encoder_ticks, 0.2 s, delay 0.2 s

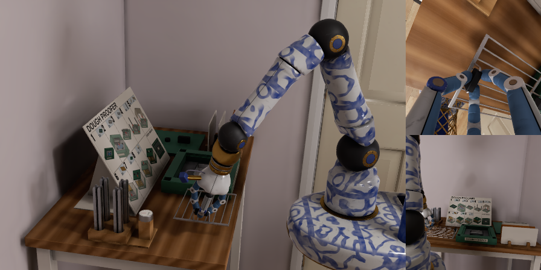R joints -27 18 -6 125 -28 27 140, 470 89 75, 28 -16 -95, -11 -98 14, 16, tips 0 -10 147, 15 12 148, -15 11 148. Torso joints 503. Base. Camera 399 1289 767, 6 -93 -36, -100 -8 4
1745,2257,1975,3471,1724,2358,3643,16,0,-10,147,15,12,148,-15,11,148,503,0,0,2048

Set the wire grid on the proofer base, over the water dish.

1782,2126,1964,3560,1744,2387,3564,1,0,12,134,5,-9,139,-5,-9,139,503,0,0,2048
